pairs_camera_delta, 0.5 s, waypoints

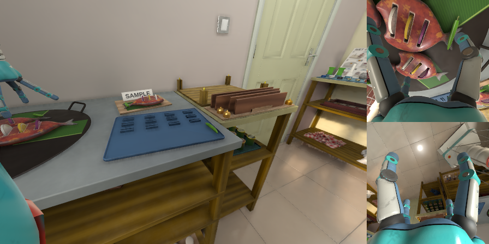R 434 -9 -188, 0 89 45, -77 -29 57, 126, tips 0 -73 123, 72 0 123, 0 72 123, -72 0 123. L -507 -48 412, 0 89 46, -53 -39 75, 123, tips 0 68 123, 96 0 108, 0 -68 123, -95 0 110. Base. Head 40 27. Camera 220, 0 -89 -45

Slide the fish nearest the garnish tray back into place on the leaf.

R: position x=+0 y=+0 z=+0 index index_x=+0 index_y=+0 index_z=+0 | L: position x=+37 y=+24 z=-28 rotation rx=-0.2 ry=-2.0 rz=-1.4 grip=-1 thumb thumb_x=+0 thumb_y=+1 thumb_z=+0 index index_x=+0 index_y=+0 index_z=+0 middle middle_x=+0 middle_y=+0 middle_z=+0 ring ring_x=-1 ring_y=+0 ring_z=-1 | base forward=+0 left=+0 turn_left=+0.0
